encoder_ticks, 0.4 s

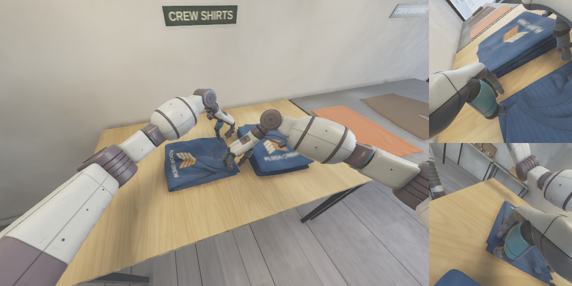R joints 80 53 -63 105 106 -67 -63, 612 -140 44, -2 12 -99, -21 97 13, 28, tips 21 34 153, 30 82 154, 6 83 154. L joints 90 13 -61 70 73 -72 -33, 818 -110 43, -2 10 -99, -20 98 10, 28, tips 21 -34 153, 30 -82 155, 6 -82 154. Torso joints 433. Base. Head -5 45. Camera 219 -7 589, 70 -6 -71, -9 -100 0
2957,2648,1332,3242,3253,1282,1331,28,21,34,153,30,82,154,6,83,154,3069,2192,1352,2840,2878,1225,1674,28,21,-34,153,30,-82,155,6,-82,154,433,0,0,2048,1990,2560

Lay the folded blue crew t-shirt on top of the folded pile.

3010,2671,1303,3278,3184,1251,1412,33,21,31,153,30,85,154,6,86,154,3059,2186,1382,2841,2900,1258,1651,33,21,-31,153,30,-85,155,6,-85,154,432,0,0,2048,1990,2560
